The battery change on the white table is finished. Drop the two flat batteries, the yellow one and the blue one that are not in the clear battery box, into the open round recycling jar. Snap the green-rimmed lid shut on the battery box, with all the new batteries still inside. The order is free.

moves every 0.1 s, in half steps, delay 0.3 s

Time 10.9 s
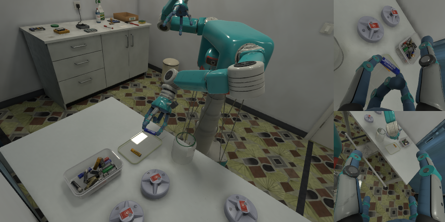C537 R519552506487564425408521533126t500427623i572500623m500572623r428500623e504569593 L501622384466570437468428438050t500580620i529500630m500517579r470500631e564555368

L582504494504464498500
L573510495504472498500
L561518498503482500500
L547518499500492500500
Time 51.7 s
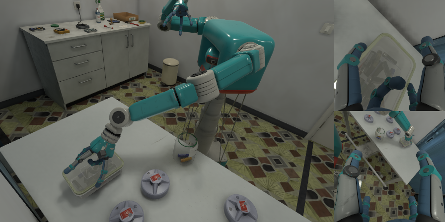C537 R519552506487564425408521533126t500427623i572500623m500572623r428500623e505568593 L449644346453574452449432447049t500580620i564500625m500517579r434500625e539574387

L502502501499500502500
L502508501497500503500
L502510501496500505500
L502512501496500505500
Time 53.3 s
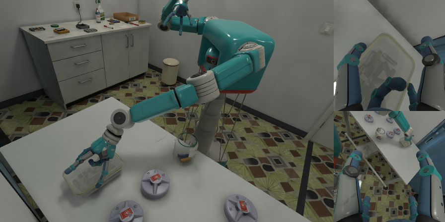C537 R519552506487564425408521533126t500427623i572500623m500572623r428500623e505569593 L449645346452572451450431448049t500580620i564500625m500517578r434500625e539575387

L500490500
hold
hold
hold
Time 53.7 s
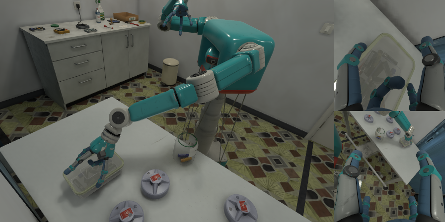C537 R519552505487565425408521533126t500427623i572500623m500572623r428500623e505568593 L449644346454575452448434446050t500580620i564500625m500517580r434500625e539574387

hold
hold
hold
L503490500503500497500
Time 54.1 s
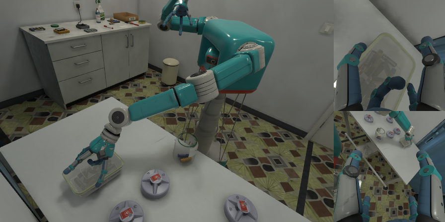C537 R519552505487564425408521533126t500427623i572500623m500572623r428500623e505568593 L449644346454575452448434446049t500580620i564500625m500517580r434500625e539574387

L503486500507500495500
L502484501507500495500
L502486501507500495500
hold
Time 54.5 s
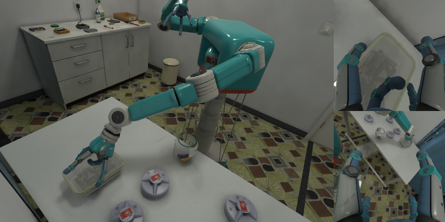C537 R519552505487565425408521533126t500427623i572500623m500572623r428500623e505568593 L449644346455576453447435446049t500580620i564500625m500517580r434500625e538574387

hold
L502494501
hold
hold
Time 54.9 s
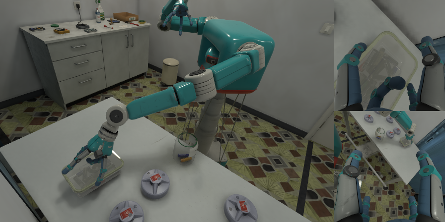C537 R519552506487565425408521533126t500427623i572500623m500572623r428500623e505568593 L449642346457579456445439443049t500580620i564500625m500517580r435500625e537574388

hold
hold
L502502501
L502508501
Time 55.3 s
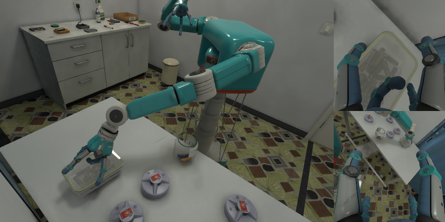C537 R519552505487565425408521533126t500427623i572500623m500572623r428500623e505568593 L449642346457579456445439443049t500580620i564500625m500517580r435500625e537574388

L502506501
hold
L503494500499500502500
hold
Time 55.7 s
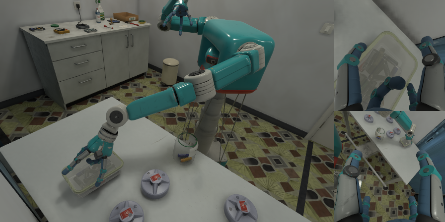C537 R519552505487565425408521533126t500427623i572500623m500572623r428500623e505568593 L448643346457579456445439443049t500580620i564500625m500517580r434500625e537575389

hold
Li502500501r497500500
Li501500501r498500500
Li500500501r499500501
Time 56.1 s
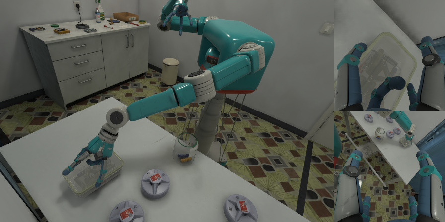C537 R519552505487565425408521533126t500427623i572500623m500572623r428500623e505568593 L449644346457579456445438443049t500580620i564500625m500517580r434500625e537575389

L503498503i505500499r495500499
Li509500497r492500497
Li510500496
Li507500497
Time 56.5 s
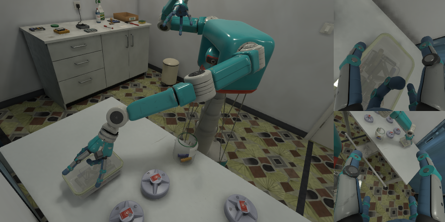C537 R519552506487564425408521533126t500427623i572500623m500572623r428500623e505568593 L449643346457578456446438443049t500580620i565500626m500517580r432500625e537575389

hold
hold
L506474505t500499501
L514448511t500498501
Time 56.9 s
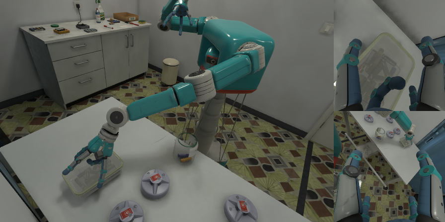C537 R519552506487564425408521533126t500427623i572500623m500572623r428500623e505568593 L449643346457579456446438443049t500580620i574500622m500517580r425500622e537575389

L526430521497500503500e535426454
L538428533496500505500e546418452
L549430544492500507500e558426454
L559438558488500508500e558438460
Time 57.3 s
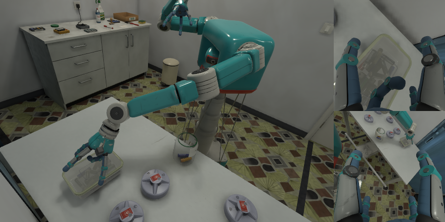C537 R519552506487564425408521533126t500427623i572500623m500572623r428500623e505568593 L450638347457578456446438444049t500579620i576500622m500517580r425500622e540570385

L562440563488500511500
L563444566488500511500
L555452557490500510500
L542462544492500507500
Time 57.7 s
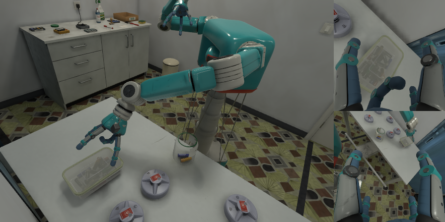C537 R519552505487564425408521533126t500427623i572500623m500572623r428500623e505568593 L459623356452573451449432448048t500578621i576500622m500517580r424500622e552553375

L524478527496500505500
L510490510
L503498503
hold
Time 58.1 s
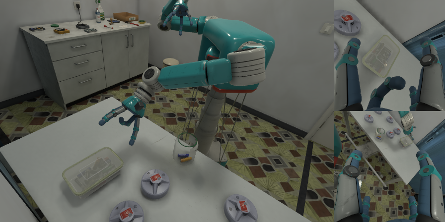C537 R519552506487564425408521533126t500427623i572500623m500572623r428500623e505568593 L471612368447565446455424454048t500578621i576500622m500517580r424500622e561547370

hold
hold
hold
hold
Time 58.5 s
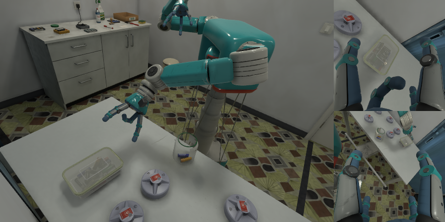C537 R519552506487564425408521533126t500427623i572500623m500572623r428500623e505568593 L472611369446564445456423454048t500578621i576500622m500517580r424500622e562546370

hold
hold
hold
hold
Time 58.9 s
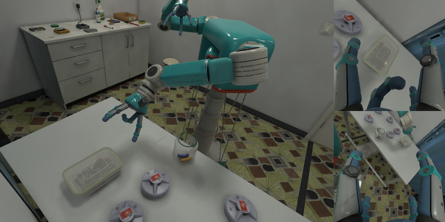C537 R519552506487564425408521533126t500427623i572500623m500572623r428500623e505568593 L472611369446564445456423454048t500578621i576500622m500517580r424500622e562546370

hold
hold
hold
hold
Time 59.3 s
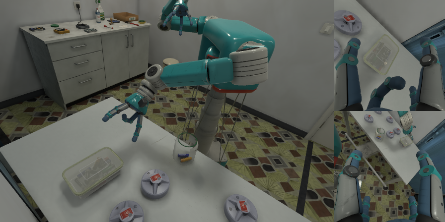C537 R519552506487564425408521533126t500427623i572500623m500572623r428500623e505568593 L472611369446564445456423454048t500578621i576500622m500517580r424500622e562546370

done
